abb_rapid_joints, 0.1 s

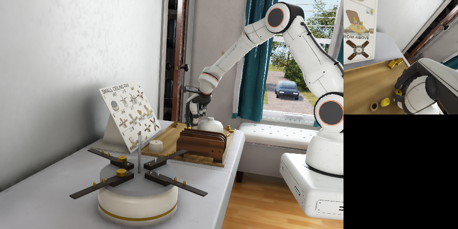R joints 48 35 96 -48 22 52, 506 -540 35, -1 1 -100, 35 -94 -1, 14, tips 22 50 176, 34 86 178, 9 85 177, -14 58 83, -31 58 74. Torso joints 417. Base. Camera 479 927 432, 9 -97 -23, -99 -10 5
MoveAbsJ [48.0,34.5,96.2,-47.5,22.5,52.0], vmax, fine, tool0;
g_MoveTo 14.3;
Set_thumb [21.8,50.2,175.5];
Set_index [33.8,86.1,178.2];
Set_middle [8.9,85.4,177.1];
Set_ring [-14.4,58.4,82.6];
Set_little [-30.6,58.3,74.4];
Set_torso [416.6];
Set_base [0.0,0.0,0.0];

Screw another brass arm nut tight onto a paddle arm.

MoveAbsJ [48.1,32.2,95.6,-43.2,25.1,45.9], vmax, fine, tool0;
g_MoveTo 0.0;
Set_thumb [22.9,63.4,171.5];
Set_index [32.4,78.6,176.0];
Set_middle [8.8,78.7,174.1];
Set_ring [-14.8,59.1,80.3];
Set_little [-30.3,58.9,72.7];
Set_base [0.1,0.1,0.0];
